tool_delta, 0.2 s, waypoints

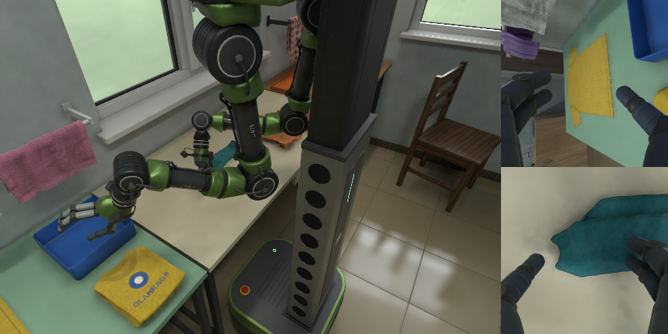R -205 791 932, 1 100 2, 12 -3 99, 89, tips 0 -54 146, 12 52 147, -12 52 147. L -455 592 501, -86 44 -24, 37 88 29, 70, tips 0 44 146, 12 -44 147, -12 -43 147. Base. Camera 979, -2 62 78, 100 3 0

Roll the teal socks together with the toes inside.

R499500515500500500501t500500500i500500500m500500500 L500500500500500500499t500500500i500500500m500500500 B500500500
